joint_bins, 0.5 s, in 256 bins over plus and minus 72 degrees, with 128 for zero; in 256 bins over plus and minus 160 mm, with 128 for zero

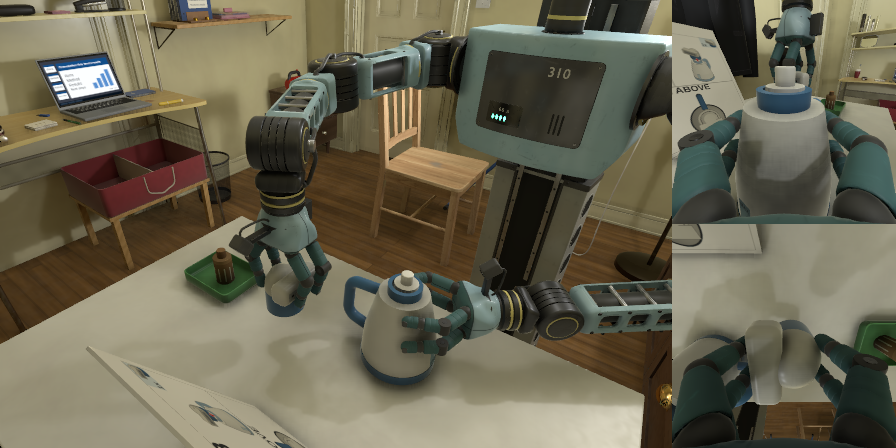R joints 86 15 -87 53 -94 89 -61, 600 -116 131, 0 0 -100, 16 -99 0, 59, tips 18 -36 131, 19 39 131, -19 38 131, -19 -37 131. L joints 6 38 -44 108 -146 -5 -94, 492 27 101, 71 -71 0, -71 -71 -1, 69, tips 18 42 131, 19 -43 131, -19 -56 131, -19 56 131. Torso joints 648. Base. Camera 882 264 522, -61 -60 -52, -71 71 1

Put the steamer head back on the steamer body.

135 128 131 130 131 136 130 101 128 128 128 128 128 128 128 128 128 128 128 128 128 128 128 128 128 128 128 124 128 128 128 128 128 128 128 128 128 128 128 128 128 128 128 128
